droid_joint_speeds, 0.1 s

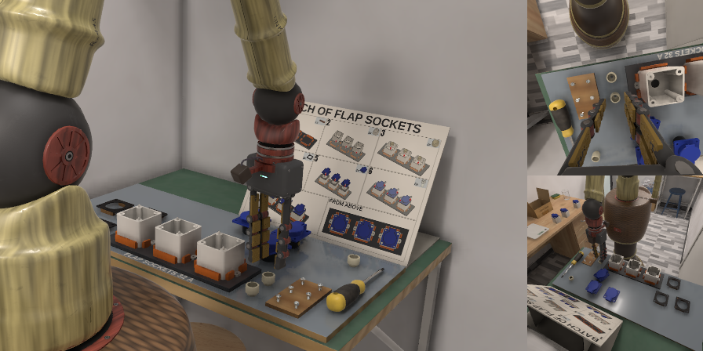R joints -5 18 38 94 0 30 13, 551 50 75, 0 0 -100, 13 99 0, 38. Torso joints 279. Camera -309 -507 559, 79 53 -31, 57 -82 5

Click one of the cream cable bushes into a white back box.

[0.00, 0.11, 0.04, -0.05, 0.00, -0.09, 0.00, 0.71, 0.000]
